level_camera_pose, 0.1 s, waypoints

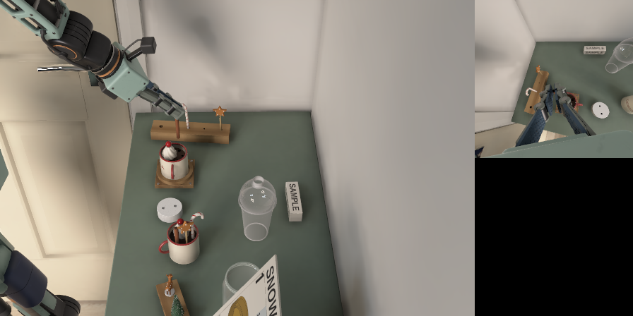R -125 813 997, 58 78 25, 39 0 -92, 7. Camera 1842, 1 69 72, 100 -1 0
R469703499558578525539500408007

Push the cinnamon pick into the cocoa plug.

R469703494561578515524500403000
